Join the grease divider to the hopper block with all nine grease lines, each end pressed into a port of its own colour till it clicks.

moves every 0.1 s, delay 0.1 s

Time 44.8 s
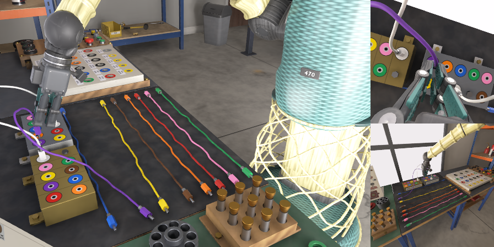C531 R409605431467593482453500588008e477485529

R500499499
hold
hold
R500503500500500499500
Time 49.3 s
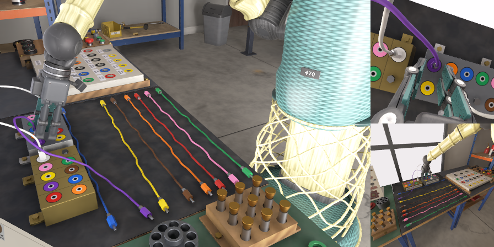C531 R409611431469593482453501588035e475488527

R501495501e499500506
R504487502
R508475504
R511465505
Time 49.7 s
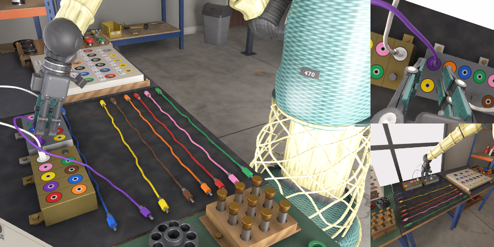C531 R410606432469593482453502588035e476486531

R513456504500503500500e515479516
R515451501501507500500e519477511
R516455495502510498500e520479499
R517465488502514495500
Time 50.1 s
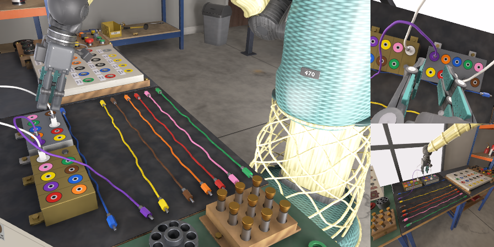C531 R415589432468593484459501591035e482479535

R517478482503516492500
R516489479504515489500
R516496478503514488500
R517499478502514487500e494513476
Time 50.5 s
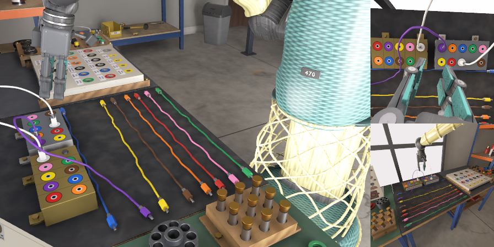C531 R423580424480598496483501599035e487476524

R520499477502513486500e492515479
R521499476501512485500
R522500475500512486500
R523500476500513486500
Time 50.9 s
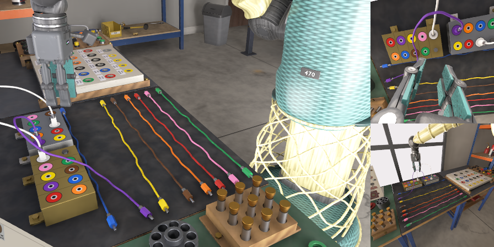C531 R432580413500600500503500600035e484482515

R524500476499513486500
R524501477498512485500
R524501478497512485500e490515494
R524501478496512486500e490514497
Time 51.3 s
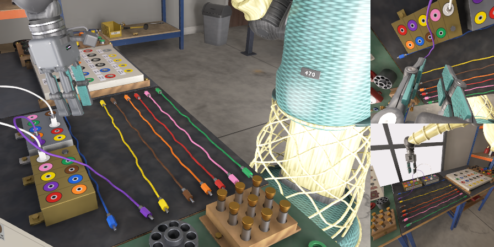C531 R443580403521598496521500598035e482487509

R525503479496513486500e490512499
R525505479495513486500e490512501
R525508480494513487500e489512503
R525511481494513487500
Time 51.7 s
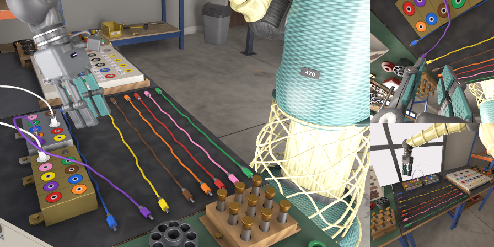C531 R454582394538591484540500592035e478492508

R526513481493512487500
R526518483492512487500
R523521486492513488500
R520523488491513488500
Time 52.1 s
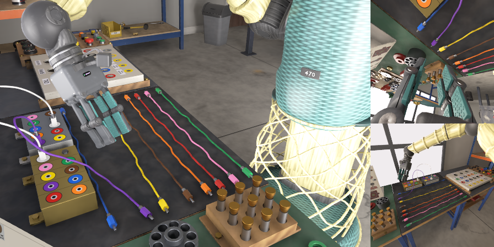C531 R464589387550580467556499583035e473498511

R519527490490513489500
R517531492490512489500e475531520
R515534494489511489500e472540522
R513535495488510488500e471548523
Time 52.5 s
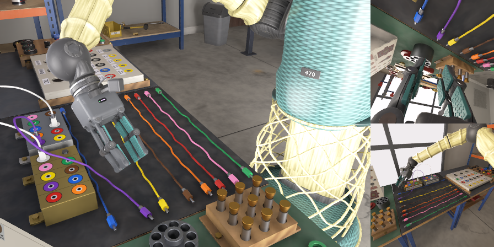C531 R472602382555565448569500572035e463511518

R510534497488508489500e471554524
R507531499488506490500e474555523
R504527501489504491500e479552520
R501523502490502492500e484547516
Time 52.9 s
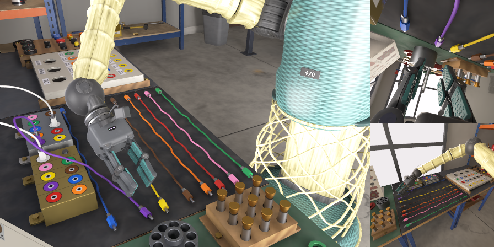C531 R475615381558547433576499565035e453532526

R499517502492501495500e488539514
R499511502495501497500
R500506501497500498500
hold
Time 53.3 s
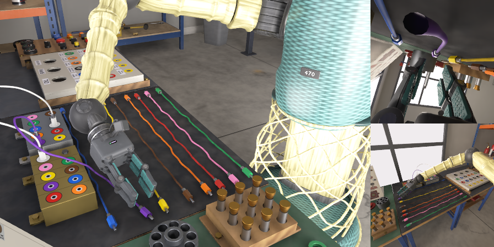C531 R475620382560538429576500565035e449544530

R500501500
hold
hold
R501503500500502500484
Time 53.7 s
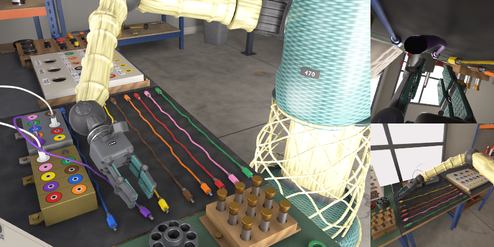C531 R475620382560537429576500565035e449545530

R500507499500503500500
R500510499500503500500
R500510499500502500500
R500508500
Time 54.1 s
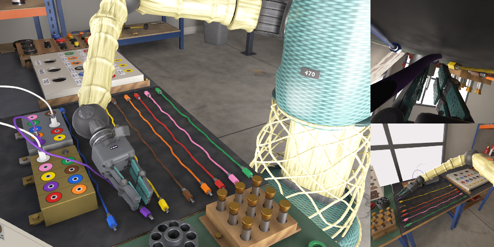C531 R475624382557537427579500562019e449547531

R500506500
hold
hold
R501501500501501500481
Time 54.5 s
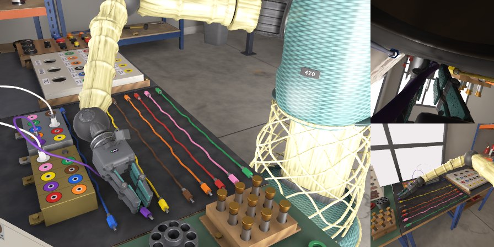C531 R474625382557537427579500562019e449548531

hold
hold
hold
R500500500
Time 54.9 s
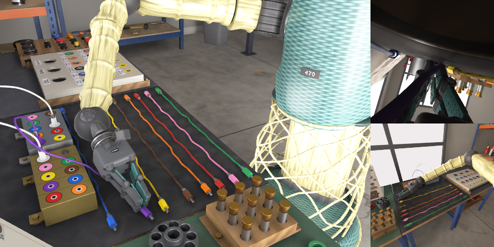C531 R474625382557537427579499561008e449548531

R500493499502499502500
R500484499504499504500
R498474498507498506500
R495468498510496508500
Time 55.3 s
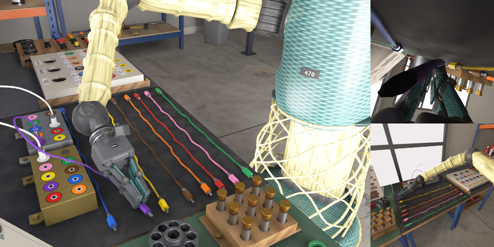C531 R474620382556544430578500562008e451538528

R491465497511493510500
R489465496512491511500
R487467497512490511500e527453470
R486469497511489511500e525463471
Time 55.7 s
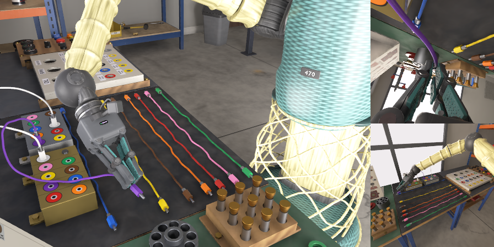C531 R469605381555563445570500571008e461515517

R485471497510488511500e524471471
R484471497510488512500e524475471
R483472497509488512500
R482472499509488512500
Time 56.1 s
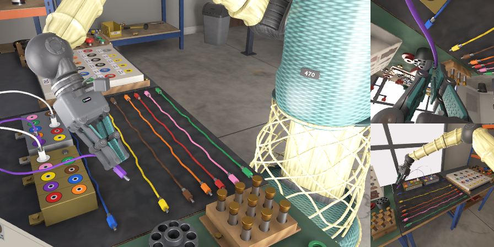C531 R462593380552578464557500582008e471505506

R482473499508488512500
R482475499507487513500
R483478500507487513500
R483481500506487514500
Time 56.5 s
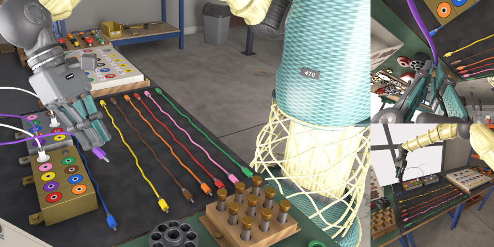C531 R455584380543588480543500590008e477500498

R483485501505488514500
R483488501505488514500
R484492502505487514500
R485496502504487514500
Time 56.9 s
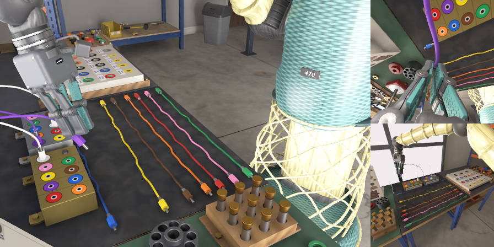C531 R447577380525597495523500597008e486496489

R485498503503488515500e509492495
R484499504502488515500e508491498
R485499505501487514500
R487500505501487514500
